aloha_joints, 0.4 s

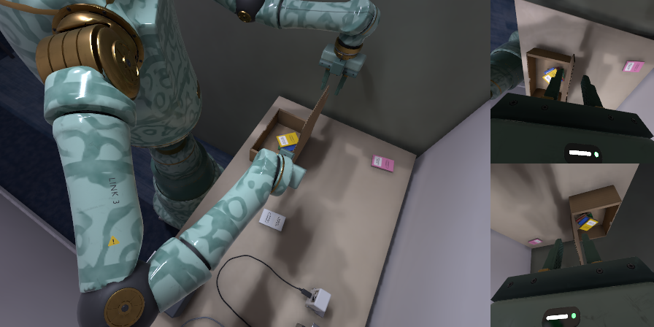R joints 13 74 -36 127 81 -52 4, 370 -254 200, 36 47 -80, -80 60 0, 36. L joints 64 -13 -34 42 71 -125 -50, 557 -2 222, -3 -5 -100, 80 -60 1, 36. Torso joints 446. Base. Camera 227 -551 765, 5 49 -87, 99 -10 1
[1.124, -0.231, -0.588, 0.730, 1.237, -2.177, -0.870, 0.33, 0.226, 1.286, -0.627, 2.215, 1.414, -0.902, 0.062, 0.33, 0.446, 0.000, 0.000, 0.000]

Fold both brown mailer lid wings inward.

[1.102, -0.233, -0.625, 0.664, 1.171, -2.040, -0.960, 0.33, 0.252, 1.151, -0.671, 2.136, 1.340, -0.952, 0.066, 0.33, 0.446, 0.000, 0.000, 0.000]
